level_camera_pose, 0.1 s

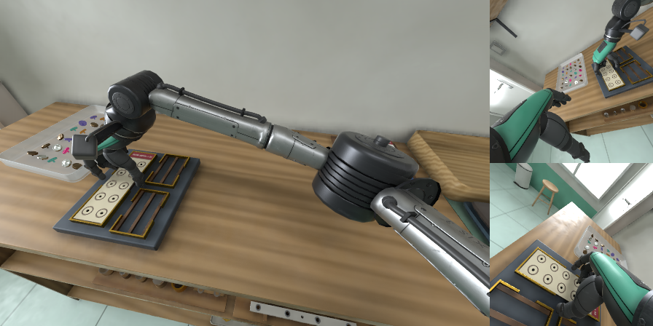R -261 317 280, -2 100 1, -99 -2 17, 50, tips 15 2 124, 15 91 125, 6 43 74, -10 40 66, -21 39 60. L -415 154 71, 0 100 0, 10 0 -100, 96, tips 15 12 123, 21 -106 124, 4 -106 125, -13 -107 122, -28 -104 102. Base. Head -6 26. Camera 355, 2 69 73, 100 -3 0
R435579320498600501401498517050t500500500i500500500m500500500r500500500l500500500 L396539268500600500510500400096t500500500i500500500m500500500r500500500l500500500 B500500500 E500500

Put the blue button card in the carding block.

R437575320498600501401498517049l500500499
